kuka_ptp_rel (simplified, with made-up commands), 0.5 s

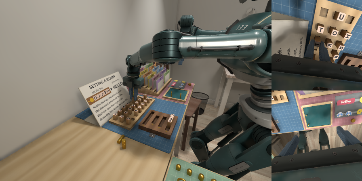R joints 95 39 -77 126 103 -101 88, 332 -118 231, 0 0 -100, 0 -100 0, 110. L joints 90 19 -109 69 -83 72 -46, 551 104 48, 0 0 -100, -100 10 0, 15. Torso joints 380. Base. Camera 281 717 387, 35 -84 -40, -92 -38 -1

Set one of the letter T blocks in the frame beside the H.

R: PTP_REL {A1 0.21, A2 -0.02, A3 -0.04, A4 -0.11, A5 0.18, A6 0.00, A7 -0.05}
L: PTP_REL {A1 7.88, A2 14.94, A3 -2.32, A4 23.34, A5 -0.66, A6 0.66, A7 7.35}
L: GRIP(0.0)
SET_torso({t1 -1.0})
